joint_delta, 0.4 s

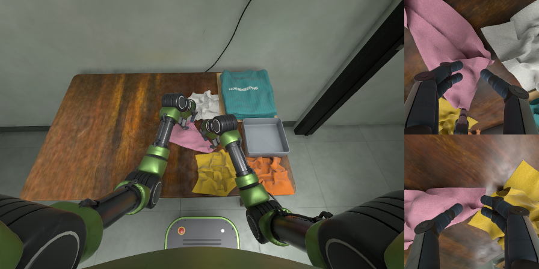R joints -19 5 98 18 -68 151, 518 -36 58, -1 -2 -100, -68 -73 2, 30, tips 0 -24 146, 12 24 147, -12 23 147. L joints -13 19 80 19 -65 149, 623 69 63, -2 2 -100, 76 -65 -2, 30, tips 0 24 146, 12 -23 147, -12 -23 147. Torso joints 621. Base. Head 0 60. Camera 101 0 859, 50 0 -87, 0 -100 0

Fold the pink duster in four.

R502498469490538514499t500500500i500500500m500500500 L479493484434550610501t500500500i500500500m500500501 B500500500 E501500
